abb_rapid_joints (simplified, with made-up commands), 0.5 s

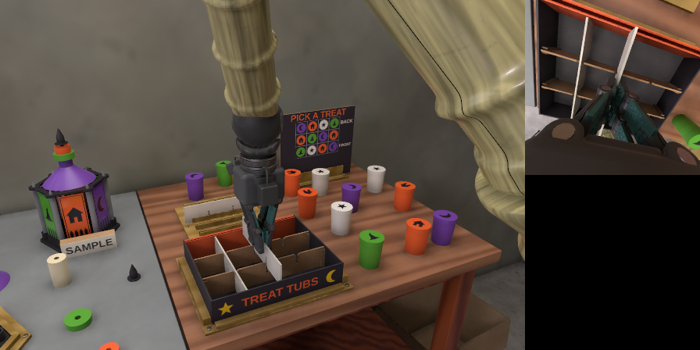R joints 142 -6 -44 128 52 -38 -31, 488 -499 883, 0 0 -100, -76 -65 0, 2. Torso joints 535. Base. Camera 288 124 1302, 27 -87 -40, -96 -29 -1
MoveAbsJ [142.3,-5.8,-44.5,128.2,51.8,-38.4,-30.8], v10, fine, tool0;
g_MoveTo 2.1;
Set_torso [534.8];
Set_base [0.0,0.0,0.0];

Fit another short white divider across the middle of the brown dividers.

MoveAbsJ [141.2,-4.1,-42.9,128.3,53.1,-35.9,-31.8], v40, fine, tool0;
g_MoveTo 0.0;
Set_base [-0.3,0.0,0.0];
